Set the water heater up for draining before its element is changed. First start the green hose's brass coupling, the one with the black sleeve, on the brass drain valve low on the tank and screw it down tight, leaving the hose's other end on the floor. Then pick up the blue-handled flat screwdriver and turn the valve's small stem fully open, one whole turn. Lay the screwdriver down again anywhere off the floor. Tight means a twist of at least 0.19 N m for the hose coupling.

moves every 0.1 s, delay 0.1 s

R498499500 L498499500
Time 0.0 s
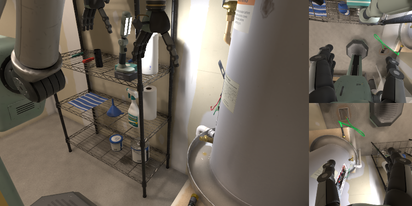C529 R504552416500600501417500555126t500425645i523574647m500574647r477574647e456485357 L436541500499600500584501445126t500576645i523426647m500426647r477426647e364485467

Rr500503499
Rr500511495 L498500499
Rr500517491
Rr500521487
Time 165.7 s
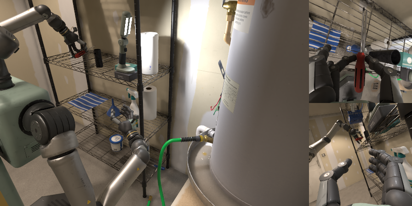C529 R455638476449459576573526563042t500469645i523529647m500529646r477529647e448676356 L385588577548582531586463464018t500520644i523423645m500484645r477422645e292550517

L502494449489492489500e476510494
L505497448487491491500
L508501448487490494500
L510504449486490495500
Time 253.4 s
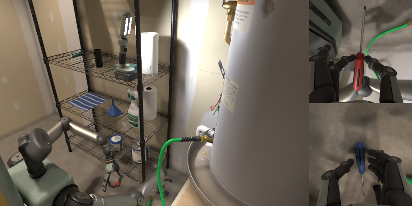C529 R517832506519598501479505402035t500474645i523526647m500526647r477527647e474758432 L438782475524575439588510547020t500519644i523423645m500481646r477422645e348699533

R502508500
R501504499
hold
R500499500
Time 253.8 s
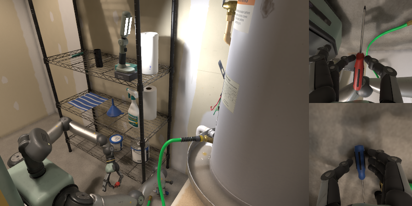C529 R518836506520598501479505402037t500472645i523526647m500527647r477526646e474757432 L438782475524575439588510547020t500519644i523423645m500481646r477422645e349699533

hold
hold
R500500500
R500502501
R500502500
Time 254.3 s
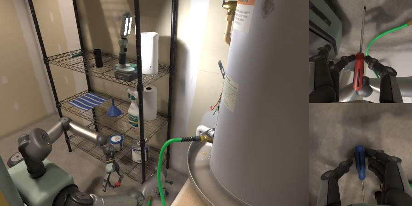C529 R518836506520598501479505402037t500472645i523526647m500527647r477526646e474757432 L438782475524575439588510547020t500519644i523423645m500481646r477422645e349699533

R500500500
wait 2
Rt500502500i500498500m500498500r500499501
Rt500505500i500495500m500495500r500496500
Ri500495500m500494500
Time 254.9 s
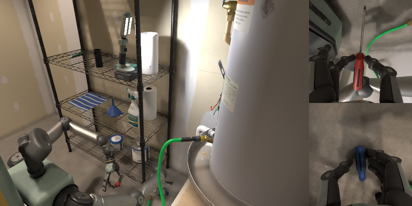C529 R519837506520598501479505402036t500472645i523526647m500526647r477526646e474757432 L438782475524575439588510547020t500519644i523423645m500481646r477422645e349699533

Rt500505500i500495500m500495500r500495500
Rt500505500i500495500m500494500r500495500
Rt500505500i500495500m500494500r500495500
Rt500505500i500495500m500494500r500495500
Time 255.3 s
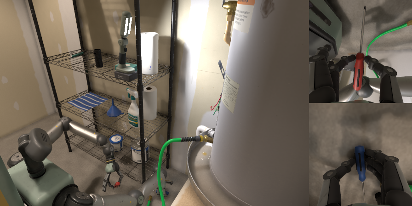C529 R519837506520598501479505402025t500478645i523520647m500521647r477522647e474757432 L438782475524575439588510547020t500519644i523423645m500481646r477422645e349699533

Rt500499500i500495500m500500499r500495500
Ri500495500m500500499r500501500
Rt500500499i500494499r500501499
Rt500508498i500498499m500495499r500496499
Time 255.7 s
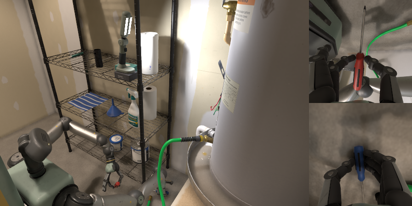C529 R519837506520598501479505402024t500477645i523515647m500519647r477519647e474757432 L438782475524575439588510547020t500519644i523423645m500481646r477422645e349699533

Rt500516495i500495498m500492498r500492498
Rt500512497i500498499m500495499r500494499
Ri500496498m500495498
Rt500511496i500495498m500494498r500494498
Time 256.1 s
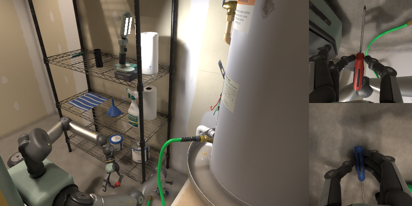C529 R519837506520598501479505402019t500480645i523514646m500517647r477518647e474757432 L438782475524575439588510547020t500519644i523423645m500481646r477422645e348699533

Rt500512496r500493498
Ri500495498m500493498
Rt500513495i500494498r500492498
hold
Rt500515494i500494498m500492498r500491497
hold
Rt500517493i500493497m500491497
Rr500490496
hold
Rt500519492i500492497m500490496r500489496
hold
Rt500520491m500489496r500488496
hold
Rt500522490i500491497m500488496r500487495
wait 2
Rt500524490i500490497m500487496r500486495
Rt500520492i500492497m500489496r500488496
Rt500508498i500497499m500496499r500495499
Rt500499500i500501500m500501500r500501500
hold
Rt500499500i500501500m500501500r500501500
Ri500501500m500501500
Rt500498500i500503500m500503500r500502500
Rt500496500i500505500m500504500r500504500
Rt500496500i500504500
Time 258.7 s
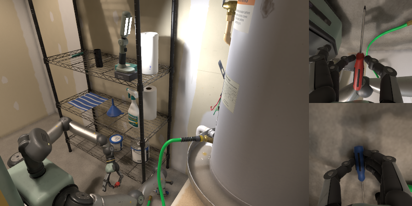C529 R519837506520598501479505402024t500478645i523516646m500519647r477520647e474757432 L438782475524575439588510547020t500519644i523423645m500481646r477422645e349699533

Rt500497499i500502500r500504500
Rt500500499
Rr500503500
Rt500501500
R500500500497500501500
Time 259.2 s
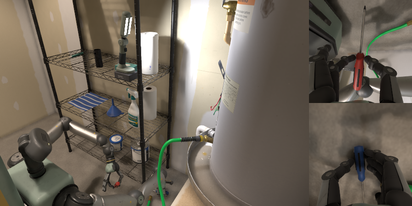C529 R519837506520598501479505402030t500475644i523519646m500523647r477523646e474757432 L438782475524575439588510547020t500519644i523423645m500481646r477422645e349699533

R500500501494500502500r500502500
R501500501493500502500
R500500500493499501500r500501500
R500499500495500501500i500501500r500499500
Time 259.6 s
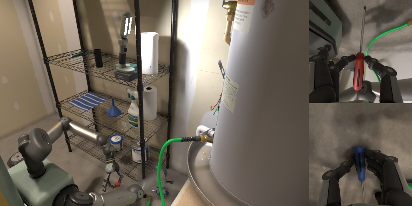C529 R519838506517598494479498402029t500475645i523519646m500523647r477524646e473751439 L438782475524575439588510547020t500519644i523423645m500481646r477422645e348699533

R499499500498500500500i500502500
hold
Ri500503500
R500498499500500500500i500499500m500499500
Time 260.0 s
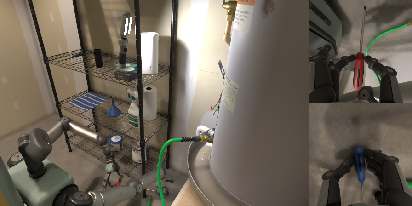C529 R519838506516598490479493402029t500475645i523521646m500523647r477524646e472747443 L438782475524575439588510547020t500519644i523423645m500481646r477422645e349699533

Rt500504500i500496500m500495500r500496500
hold
Rt500504500i500496500m500495500
R499499500t500499500i500496500m500500499r500496500
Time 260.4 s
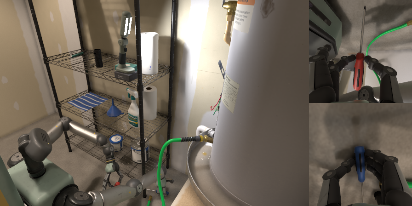C529 R519838506516598489479493402025t500477645i523519646m500520647r477521646e472747443 L438782475524575439588510547020t500519644i523423645m500481646r477422645e348699533

Ri500496500
Ri500501500r500496501
Rt500506499i500498500m500497500r500499500
Rt500518494i500492497m500491498r500493498
Rt500529488i500486495m500485496r500487495
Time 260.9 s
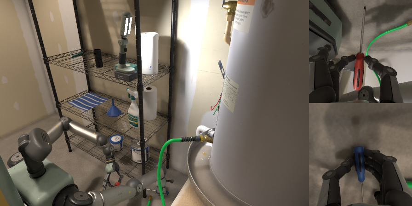C529 R519838506516598489479493402026t500476645i523517647m500519646r477519647e472747443 L438782475524575439588510547020t500519644i523423645m500481646r477422645e348699533

Rt500530485i500484493m500484494r500485494
Rt500529485i500483493m500483494r500483493
hold
Rm500482494
Rt500528486
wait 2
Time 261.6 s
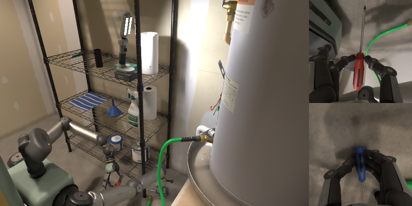C529 R519838506516598489479493402020t500480644i523516646m500518646r477519646e472747443 L438782475524575439588510547020t500519644i523423645m500481646r477422645e349699533

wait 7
R500497499 L499497500
R500491499e499494499 L499491500e500491500
R500482500e499484500 L500483500e501483500
R499476500e499478501 L500477500e501479500
R499478499e499478501 L500479500e501481500
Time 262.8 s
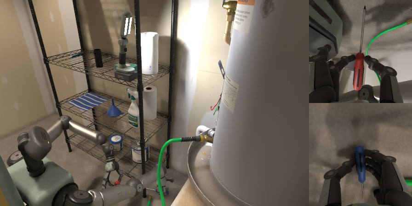C529 R519834506516598489479493402020t500480644i523516646m500518646r477518646e472744443 L438778475524575439588510547020t500519644i523423645m500481646r477422645e348695533

R499484499e499484501 L500485499e501486500
R499492499
L499498500
hold
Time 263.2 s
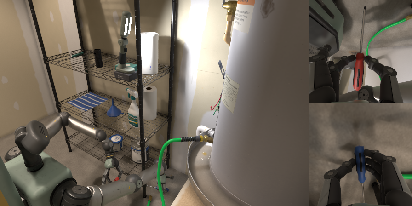C529 R519828506516598490479493402020t500480644i523516646m500518646r477518646e472738443 L438772475524575439588510547020t500519644i523423645m500481646r477422645e349689533

hold
hold
R512493493498501496500
R523488487496502492500i500484494m500482493r500482493
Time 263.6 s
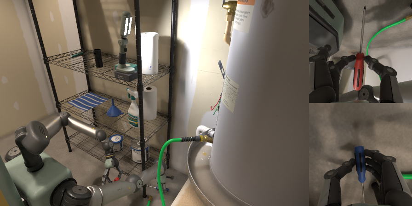C529 R519828506516598489479493402020t500480644i523516646m500518646r477518646e472738443 L437772475524575439588510547020t500519644i523423645m500481646r477422645e348689533

R528486484495502490500
R528487484494502490500
R527487484494502490500
R525488486495502491500
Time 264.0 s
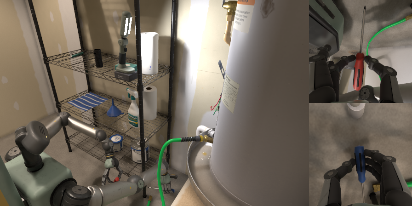C529 R530823500528594482475489404020t500480644i523516646m500518646r477518646e474737441 L438772475524575439588510547020t500519644i523423645m500481646r477422645e348689533

R516492491497501494500
hold
hold
hold
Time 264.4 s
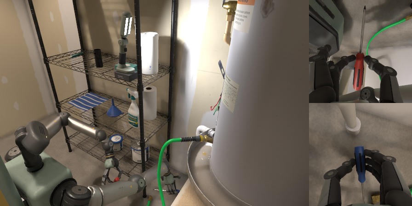C529 R538820496536590476472486405020t500480644i523516646m500518646r477518646e476736441 L437772475524575439588510547020t500519644i523423645m500481646r477422645e348689533

hold
R499498499
hold
R499498499
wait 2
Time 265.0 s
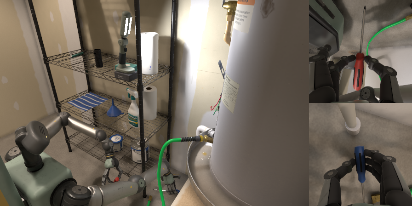C529 R537820496536590476472486405020t500480644i523516646m500518646r477518646e476736440 L438772475524575439588510547020t500519644i523423645m500481646r477422645e348689533

hold
R499497499t500527487m500481492 L500498500
R499494499e499497499 L500495500e500496500
R499490500e499492500 L499490500e500492500
R500486500e499487501 L499487500e500489500
R499484499e499484501 L499485500e501486500
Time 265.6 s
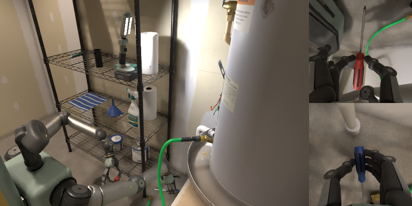C529 R537818496536590477472486405020t500480644i523516646m500518646r477518646e476735440 L438769475524575439588510547020t500519644i523423645m500481646r477422645e348687533

R499480499e499481501 L500482499e501483500
R499477500e500479501 L500479499e501481500
R500475500e501479500 L500476500e500480500
R500474499e501480499 L499474500e499478500
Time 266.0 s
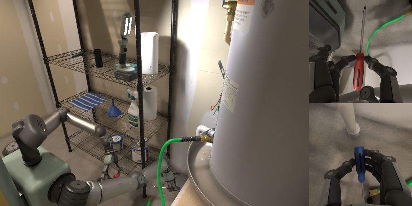C529 R537811496536590477472486405020t500480644i523516646m500518646r477518646e476727440 L438762475524575439588510547020t500519644i523423645m500481646r477422645e348680533

R499474499e501479500 L499475500e500478500
R499478499e500480501 L500480500e501482500
R499479499e499480501 L500480500e501482500
R499479499e499479501 L499479500e501481500
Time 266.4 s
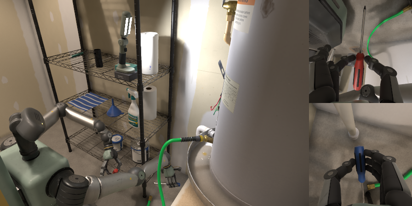C529 R537801496536590477472486405020t500480644i523516646m500518646r477518646e476719439 L438752475524575439588510547020t500519644i523423645m500481646r477422645e348670533

R499478500e499478502 L499478500e500480500
R499477500e499479502 L500478500e500481500
R499478499e499480501 L500480500e501481500
R500478499e499479501 L499479500e501480500
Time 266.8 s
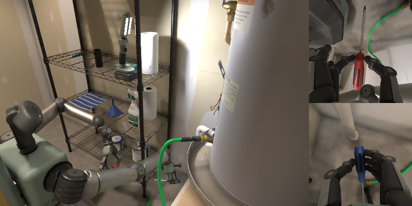C529 R537792496536590477472486405020t500480644i523516646m500518646r477518646e476710439 L438743475524575439588510547020t500519644i523423645m500481646r477422645e348661533

R499477499e499477501 L499477499e500479500
R499476499e499477502 L499477499e500479500
R499477499e499477502 L500478500e501479500
R499478499e499478502 L500479500e501481500
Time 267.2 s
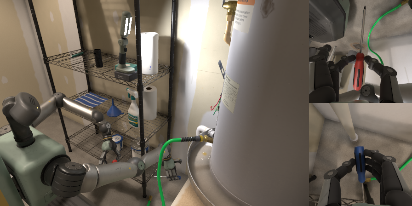C529 R537783496536590477472486405020t500480644i523516646m500518646r477518646e476700439 L437734475524575439588510547020t500519644i523423645m500481646r477422645e348652533

R499477500e499478501 L500477500e500480500
R499476500e499478502 L499478500e500479500
R499478499e499479502 L499479500e500480500
R499479499e499480501 L499480499e501482500
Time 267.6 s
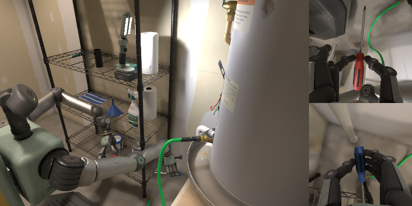C529 R537773496536590477472486405020t500480644i523516646m500518646r477518646e476691439 L438725475524575439588510547020t500519644i523423645m500481646r477422645e348643533

R499479499e499479501 L499479499e501481500
R499476499e499477502 L499477500e501479500
R499477499e499477502 L499478500e501480500
R499476499e499477502 L500478500e501479500
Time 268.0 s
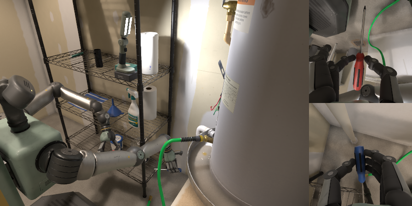C529 R537765496536590477472486405020t500480644i523516646m500518646r477518646e476682439 L437716475524575439588510547020t500519644i523423645m500481646r477422645e348634533

R499476499e499477502 L500477500e501479500
R499477499e499478502 L499478500e501480500
R499478499e499478502 L499478500e500480500
R499479499e499479502 L499480499e501481500
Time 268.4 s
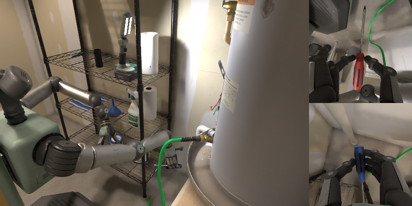C529 R537755496536590477472486405020t500480644i523516646m500518646r477518646e476673439 L438706475524575439588510547020t500519644i523423645m500481646r477422645e348625533

R499478500e499479502 L500479499e501481500
R498477500t500527488i500485495m500481492r500482492e499479502 L499478499e501480500
R498477499e499478501 L499478500e500480500
R499476499e499477501 L499477500e500479500
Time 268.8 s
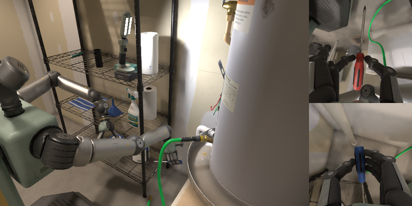C529 R537747496536590477472486405020t500480644i523515646m500518646r477518646e476664439 L438698475524575439588510547020t500519644i523423645m500481646r477422645e348616533

R499477499e499477502 L499478500e501479500
R499477499e499477502 L499478500e501479500
R499477499e499477502 L499478500e501480500
R499477499e499477502 L500478500e501480500
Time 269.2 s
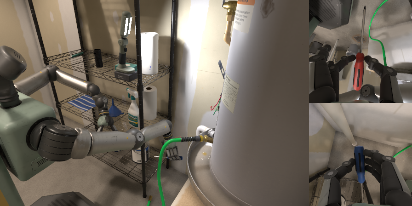C529 R537737496536590477472486405020t500479645i523515647m500517646r477517645e476655439 L438688475524575439588510547020t500519644i523423645m500481646r477422645e348606533

R498477499e499477502 L500478499e501480500
R498478499e499477502 L499479499e501480500
R499480499e498477503 L499481499e501481500
R499482499e498477504 L499483500e502482500
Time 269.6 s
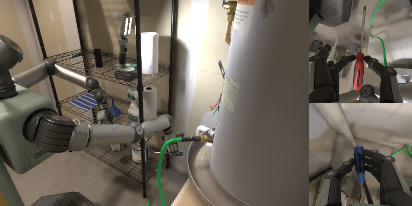C529 R537728496536590477472486405020t500479645i523515647m500517646r477517645e476646439 L438679475524575439588510547020t500519644i523423645m500481646r477422645e348597533

R499486499e498483503 L499487500e501487500
R498489498e499489502 L499490500e501492500
R498493498e499494502 L499494500e501496500
R499495499
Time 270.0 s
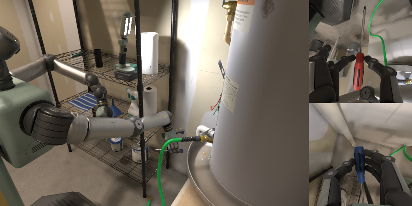C529 R537723496536590476472486405020t500479645i523515647m500517646r477517645e476639440 L438674475524575439588510547020t500519644i523423645m500481646r477422645e348591533

L499498499
hold
hold
R499497498501499500500t500529487r500484494 L498496501501500500500
R494494492503496497500e509512480 L490486505505502499500
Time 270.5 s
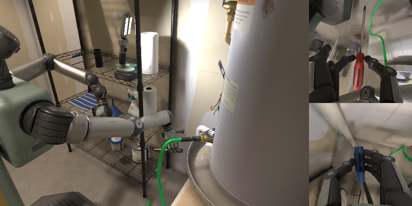C529 R537722496536590477472486405020t500479645i523515647m500517646r477517645e476638440 L438673475524575439588510547020t500519644i523423645m500481646r477422645e348591533

R489492484505493494500 L483474510509505499500
R484491478506491493500 L479467511512507499500
R481490476508490493500 L477464511513507499500
R478489477509490493500 L476463510513507499500
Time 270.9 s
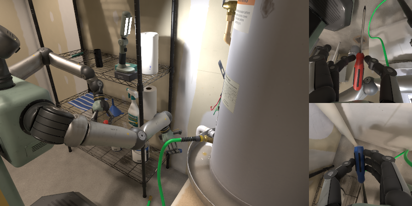C529 R534720491544588486481494402020t500479645i523515647m500517646r477517645e480648424 L432664479522582447590504542020t500519644i523423645m500481646r477422645e344580533

R472488477511490494500 L474459511514507498500
R465487477514491495500 L472456511515508498500
R458487479516492498500 L471454511516507497500e472457484
R453489483517493500500 L471455511516507497500e470459482
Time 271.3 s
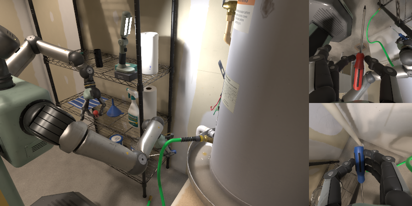C529 R523715482553584508495512401020t500479645i523515647m500517646r477517645e482658399 L421648484520591462594493532020t500519644i523423645m500481646r477422645e334564529

R452491488517495503500 L471456514516506496500e468465481
R450493492517496506500 L471456517517506496500
R452494496517498509500 L471458519517505495500
R454496498517499510500 L472460521517505494500
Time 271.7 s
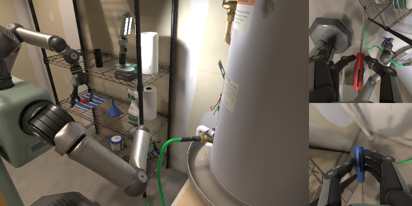C529 R502711477549581533502537407020t500479645i523515647m500517646r477517645e484656376 L409628491523596484596480520020t500519644i523423645m500481646r477422645e319548522

R456497501516499511500 L473463524517505494500
R458498502515499512500 L474465528517506494500
R460499503515499512500 L475467532517506493500e460498484
R461499504515499512500 L476469536517505493500e460503486
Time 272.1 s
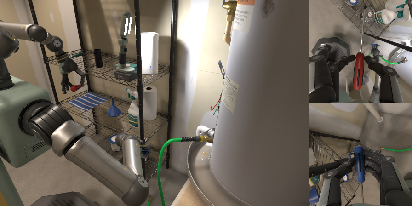C529 R483711478536577552496557418020t500479645i523515647m500517646r477517645e485651363 L398612502532595506594468506020t500519644i523423645m500481646r477422645e301543514

R463498504514499513500 L478472539516505494500e465509491
R465498504513499513500 L480476542514506495500e470513495
R467498504513499513500 L483480545513506496500
R468497505514499513500 L486482547512505497500
